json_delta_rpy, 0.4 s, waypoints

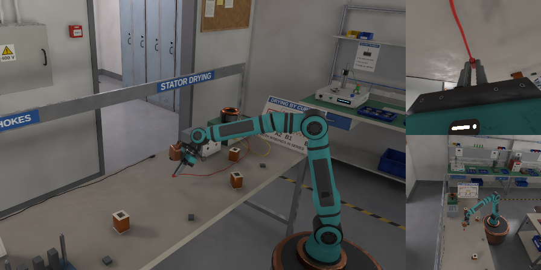R 617 580 58, 9 56 -83, -99 15 0, 12. Base. Camera -643 1427 949, 72 -57 -40, -60 -80 6

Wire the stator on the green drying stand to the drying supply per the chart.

{"arm": {"position": {"x": 22.5, "y": -138.3, "z": 48.9}, "rotation": {"roll": 0.5, "pitch": -0.1, "yaw": -27.4}, "grip": 0.00}, "base": {"forward": -0.1, "left": 0.0, "turn_left": 0.0}}
